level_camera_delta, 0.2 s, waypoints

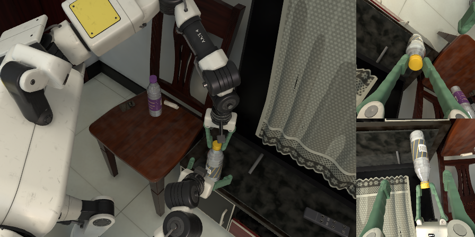R 110 924 556, 39 63 68, -87 1 49, 124. L 143 919 665, 2 100 2, -97 2 24, 31. Camera 1170, 0 76 65, 100 0 0

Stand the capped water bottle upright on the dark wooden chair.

R499491500500500500500 L500497500500500500469
